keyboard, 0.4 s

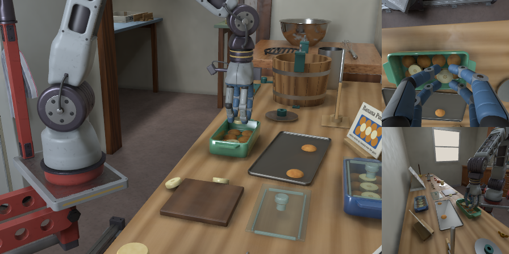R 127 357 1070, 0 100 0, 33 0 94, 14, tips 19 -16 147, 18 14 146, -18 15 147, -18 -16 146. Base. Camera 422, 0 34 94, 100 1 0

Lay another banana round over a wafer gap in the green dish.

> d1 f20 w1 x2
